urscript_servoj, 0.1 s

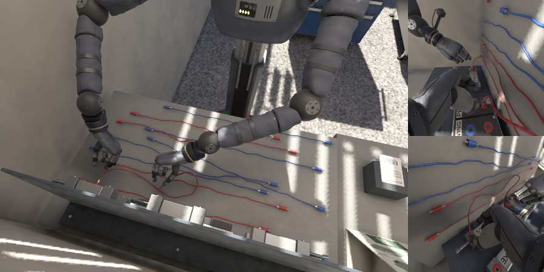R joints 39 65 -61 87 76 -35 -106, 580 -415 107, 74 -31 -60, -9 83 -54, 12, tips 14 28 125, 15 65 126, 6 44 74, -10 41 66, -22 39 59. L joints 46 -1 -80 61 16 -14 -23, 582 -203 91, 75 -20 -63, 13 98 -16, 10, tips 17 -30 124, 15 -65 125, 7 -44 67, -10 -40 60, -22 -40 54. Torso joints 864. Base. Camera 780 10 848, -46 -13 -88, -24 97 -1
servoj([0.6732, 1.1274, -1.0567, 1.5162, 1.3197, -0.6084, -1.8463]) # right
rq_move(224) # right
set_thumb([0.014, 0.028, 0.125]) # right
set_index([0.015, 0.065, 0.126]) # right
set_middle([0.006, 0.044, 0.074]) # right
set_ring([-0.010, 0.041, 0.066]) # right
set_little([-0.022, 0.039, 0.059]) # right
servoj([0.8044, -0.0137, -1.3938, 1.0704, 0.2741, -0.2410, -0.4077]) # left
rq_move(229) # left
set_thumb([0.017, -0.030, 0.124]) # left
set_index([0.015, -0.065, 0.125]) # left
set_middle([0.007, -0.044, 0.067]) # left
set_ring([-0.010, -0.040, 0.060]) # left
set_little([-0.022, -0.040, 0.054]) # left
set_torso([0.864])
set_base([0.000, 0.000, 0.0000])

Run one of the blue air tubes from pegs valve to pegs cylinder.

servoj([0.5924, 1.1905, -1.0365, 1.6257, 1.1053, -0.5177, -1.5206]) # right
rq_move(225) # right
set_thumb([0.015, 0.028, 0.125]) # right
set_middle([0.006, 0.043, 0.074]) # right
set_ring([-0.009, 0.041, 0.065]) # right
set_little([-0.021, 0.039, 0.060]) # right
servoj([0.6281, 0.0455, -1.1917, 1.2825, 0.0747, -0.4434, -0.4057]) # left
rq_move(227) # left
set_thumb([0.015, -0.029, 0.125]) # left
set_index([0.015, -0.066, 0.125]) # left
set_middle([0.007, -0.044, 0.072]) # left
set_ring([-0.010, -0.040, 0.062]) # left
set_little([-0.022, -0.041, 0.058]) # left
set_torso([0.863])
set_base([0.000, 0.000, -0.0008])
